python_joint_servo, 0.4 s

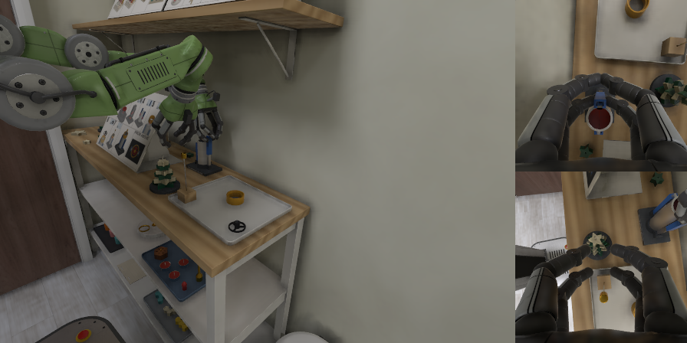R joints -1 -41 86 64 74 -125 62, 438 -69 182, 9 50 -86, 99 -17 0, 25, tips 18 -21 147, 18 20 147, -18 20 147, -18 -20 146. L joints -14 30 41 24 57 -108 46, 624 -33 144, -1 -39 -92, -100 4 -1, 0, tips 18 4 145, 18 -6 145, -18 -14 146, -18 12 146. Torso joints 776. Base. Camera 19 -691 403, 74 54 -40, 61 -79 7
right.servo_j([-0.013, -0.718, 1.493, 1.109, 1.289, -2.175, 1.077])
right.gripper.move(0.025)
right.move_thumb(0.018, -0.021, 0.147)
right.move_index(0.018, 0.020, 0.147)
right.move_middle(-0.018, 0.020, 0.147)
right.move_ring(-0.018, -0.020, 0.146)
left.servo_j([-0.237, 0.515, 0.708, 0.413, 0.995, -1.878, 0.802])
left.gripper.move(0.000)
left.move_thumb(0.018, 0.004, 0.145)
left.move_index(0.018, -0.006, 0.145)
left.move_middle(-0.018, -0.014, 0.146)
left.move_ring(-0.018, 0.012, 0.146)
torso.move(0.776)
base.move(0.000, 0.000, 0.000)

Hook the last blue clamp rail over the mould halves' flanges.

right.move_middle(-0.018, 0.021, 0.146)
left.servo_j([-0.236, 0.544, 0.599, 0.410, 0.943, -1.767, 0.720])
left.move_thumb(0.018, -0.013, 0.134)
left.move_index(0.018, 0.022, 0.128)
left.move_middle(-0.018, 0.015, 0.130)
left.move_ring(-0.018, -0.017, 0.129)
